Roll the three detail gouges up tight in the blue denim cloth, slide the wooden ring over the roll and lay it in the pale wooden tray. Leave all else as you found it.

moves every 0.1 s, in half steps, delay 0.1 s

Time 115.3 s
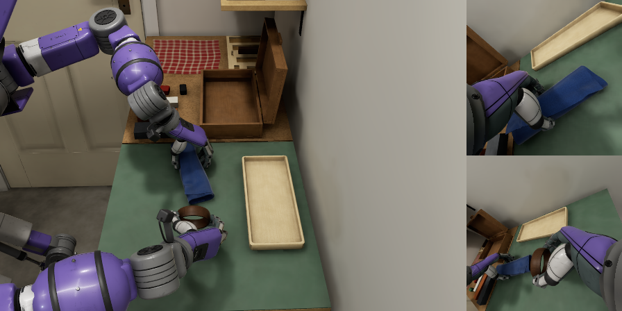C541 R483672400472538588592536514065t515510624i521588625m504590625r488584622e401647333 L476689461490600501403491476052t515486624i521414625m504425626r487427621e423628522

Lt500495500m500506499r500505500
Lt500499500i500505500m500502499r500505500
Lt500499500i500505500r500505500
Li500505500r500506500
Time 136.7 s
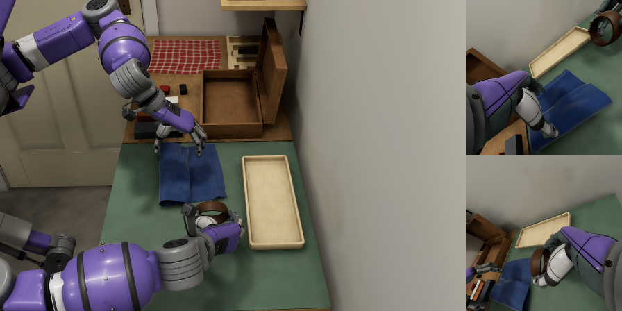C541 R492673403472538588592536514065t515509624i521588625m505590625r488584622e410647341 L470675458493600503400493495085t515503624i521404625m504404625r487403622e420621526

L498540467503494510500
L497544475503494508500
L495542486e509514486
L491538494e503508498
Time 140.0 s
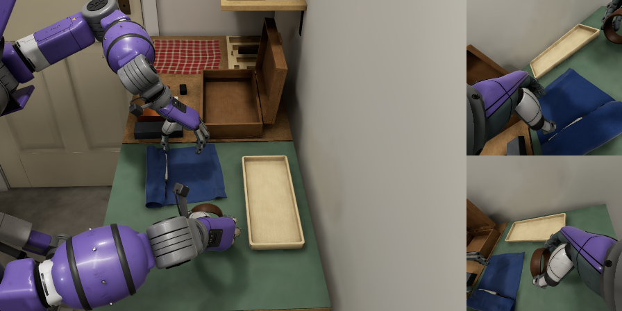C541 R488673401472561574593535506065t515509624i521588625m505590625r488584622e408640339 L474676463492600501400492497060t515491624i521417625m504416625r487414622e418623529

R472502488440496492500e494446505 L555526556492508489500t500490500i500505500m500507500r500511500
R473502490440494492500 L542518541494506492500t500497500i500505500m500505500r500505500
R471502491440494492500 L522508521t500498500m500503500r500504500
R471504491440496492500 L507502507t500501500i500501500m500501500
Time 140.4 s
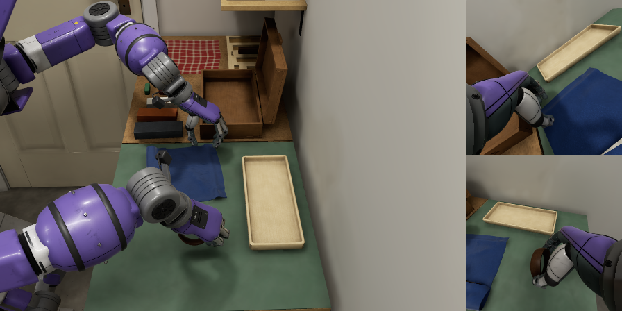C541 R482675397475588540595529495065t515509624i521588625m505590625r488584622e406629340 L486682474499600496400499503038t515479624i521427625m504427625r487427622e415630537

R470506489441496491500 Lt500494499i500503500m500501500
R471506491440494492500 Lt500498500i500501500
R471508491441494493500 Lt500496500i500502500m500501500
R471508491443496492500e523484532 Lt500491498i500505499m500503499
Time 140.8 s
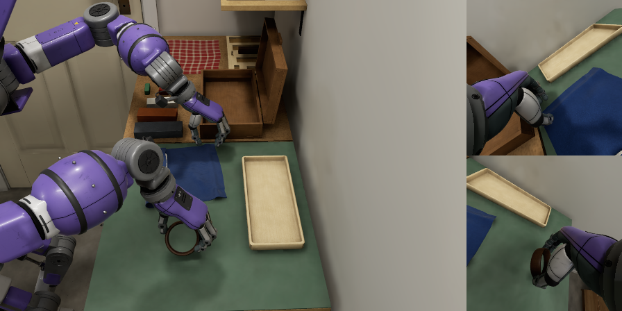C541 R476676394481598498597519487065t515509624i521588625m505590625r488584622e408622344 L487682475499600495400500504032t515477624i521430625m504429625r487429622e415630538

R471510491443496492500 Lt499500500i500499500m500501500
R471512491443496492500 Lt500502500m500499500
R473518493443496492500 L500500500
R475530493448496493500 Li500499500m500499500
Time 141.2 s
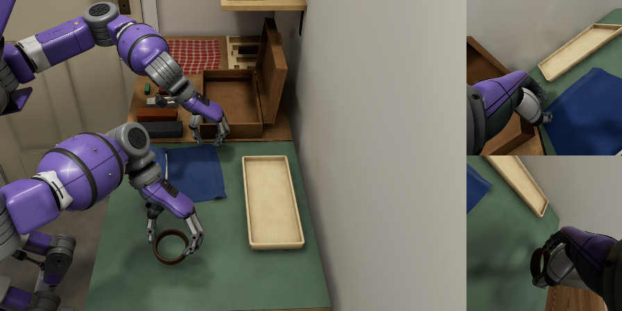C541 R471678390487590458598507484065t515509624i521588625m505590625r488584622e413618351 L487682475499600495400500503029t515474624i521431625m504431625r487429622e415630538

R484544495468496496500
R493550497487498499500
R499544498
R500530500
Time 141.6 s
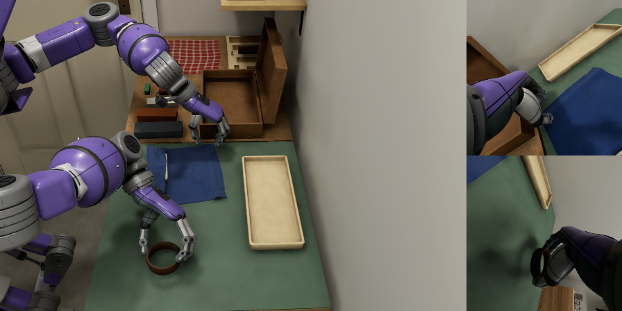C541 R467687388491577436599500486065t515509624i521588625m505590625r488584622e419621358 L487682475499600496400500503032t515476624i521430625m504429625r487429622e415630538

R500514500
hold
hold
Rt502511499i500492500m499497500
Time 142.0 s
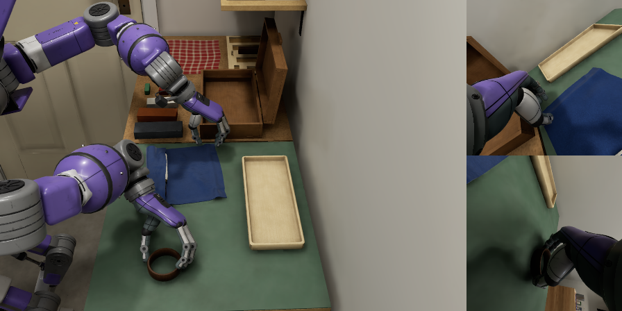C541 R467689388491577437599500486065t515509624i521588625m505590625r488584622e419622358 L487682475499600495400500503032t515476624i521430625m504429625r487429622e415630538

Rt501504500i500497500m500499500
Rt500499500i500501500m500501500r500501500
Rt499499500i500501500m501502500r500502500
Rt499498500i500502500m500502500r500503500
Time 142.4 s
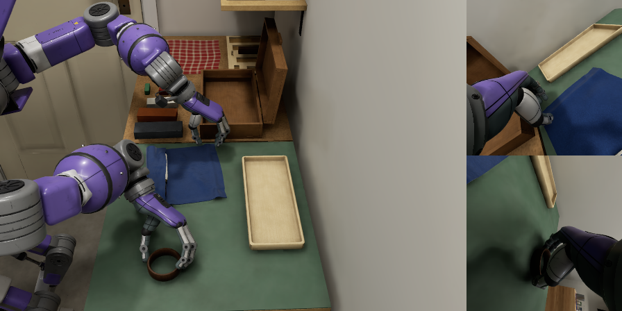C541 R467689388491577437599500486068t515508624i521589625m504591625r488584622e419622358 L487682475499600495400500503032t515476624i521430625m504429625r487429622e415630538

Rt500498500i500502500m500503500r500503500
Rt500493500i500505500m500506500r500507500
Rt500489500i500508500m500508500r500511500
Ri500505500m500505500
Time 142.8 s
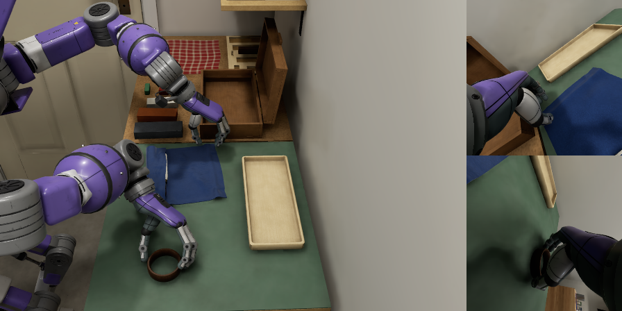C541 R467689388491577437599500486076t515504624i521593625m504596625r488590622e419622358 L487682475499600495400500503032t515476624i521430625m504429625r487429622e415630538

Rt500495500m500501500
Rm500498500
hold
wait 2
R500496500
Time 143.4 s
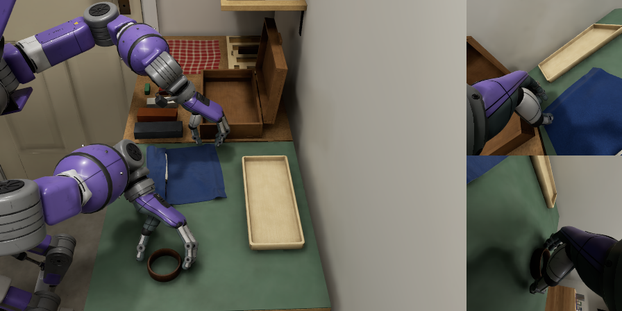C541 R467689388491577437599500486086t515496624i521597625m504598625r488597622e419622358 L487682475499600495400500503032t515476624i521430625m504429625r487429622e415630538

R500478500
R500460500
R500450500
R500454500
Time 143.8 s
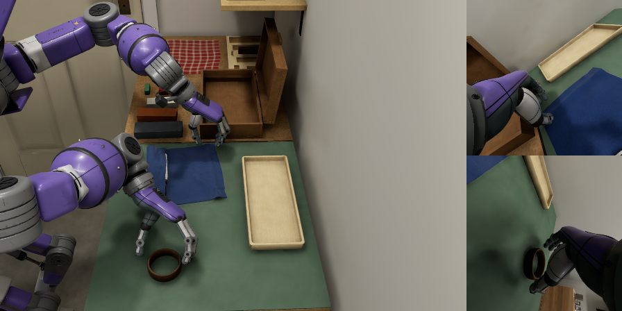C541 R467684388491577437599500486086t515496624i521597625m504598625r488597622e418620358 L487682475499600495400500503032t515476624i521430625m504429625r487429622e415630538

R500472500
hold
R500500500
hold
R502498503t500504500i500497500m500497500r500498500
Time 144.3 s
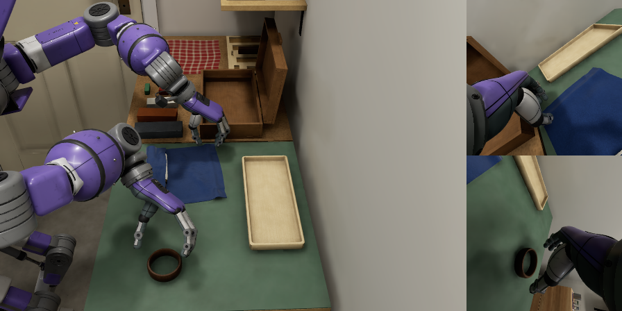C541 R467679388491577437599500486086t515496624i521597625m504598625r488597622e417617357 L487682475499600495400500503032t515476624i521430625m504429625r487429622e415630538

R509488516t500509500i500491500m500492500r500493500
R518478532t500513500i500488500m500488500r500489500
R528478556510494500500t500512500i500488500m500488500r500489500e514486537
R535488576523488501500t500512500i500488500m500488500r500489500
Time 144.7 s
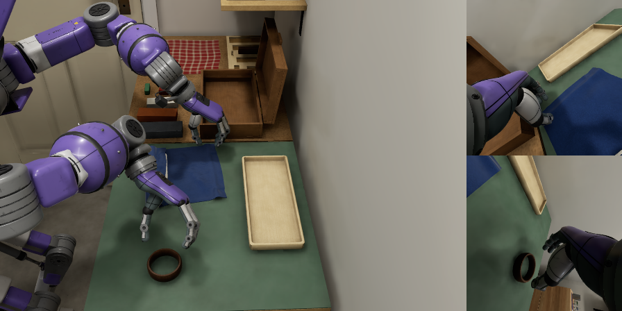C541 R470676393491577437599500486066t515506624i521587625m504588625r488589622e418616360 L487682475499600496400500503032t515476624i521430625m504429625r487429622e415630538

R539498585533484501500t500511500i500488500m500488500r500489500
R539508585538482502500t500510500i500489500m500488500r500488500
R538512584541482502500t500509500i500495500m499495500r500493500
R539514585543482501500t500502500i500496500m499495500r500494500
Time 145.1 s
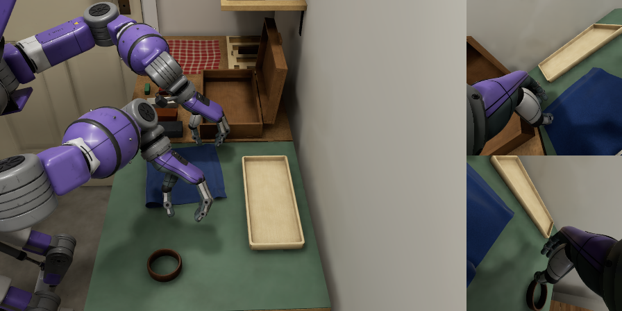C541 R478677411496590456600504498039t515519624i521573625m505574625r488575622e421617366 L487682475499600496400500503032t515476624i521430625m504429625r487429622e415630538

R540514587543480501500t500502500
R539514585540480501500i500498500m500498500
R539514585540482501500t500507499i500495499m500498499
R539514581540482501500t500501500i500499500m500499500
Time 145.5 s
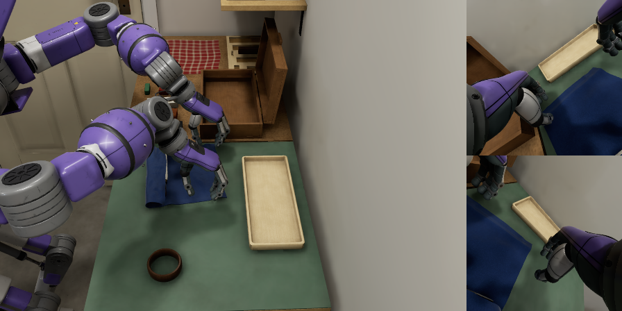C541 R487680430499599484599503512034t515522624i521570625m504571625r488571622e425623368 L487682475499600496400500503032t515476624i521430625m504429625r487429622e415630538

R530512562533486501500i500501500
R522510544524490500500t500498500
R512506523513494498500t500499500e502508503
R505502511
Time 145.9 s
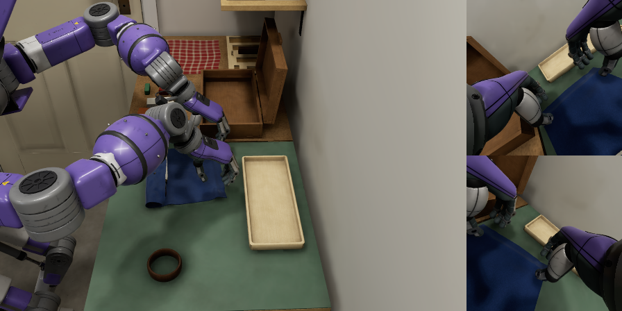C541 R492682443498600504598501522032t515523624i521570625m504570625r488571622e428630371 L487682475499600495400500503032t515476624i521430625m504429625r487429622e415630538

R501500504m500501500
hold
hold
hold
R500514497 L502512499
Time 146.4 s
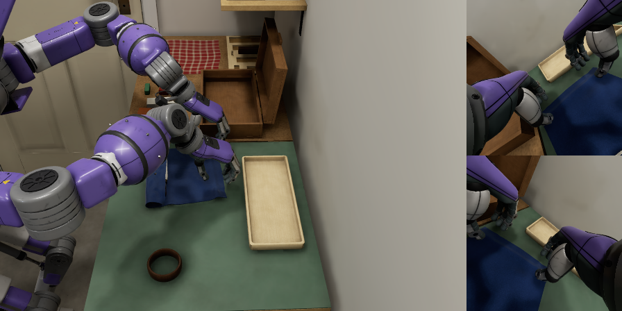C541 R493682444499600505597500522033t515523624i521570625m504571625r488571622e428630372 L487682475499600495400500503032t515476624i521430625m504429625r487429622e415630538

R500526497 L503526498499502498500
R502536499501502502500 L503536498
R502534499 L502536499500502500500
R500530500 L500530500
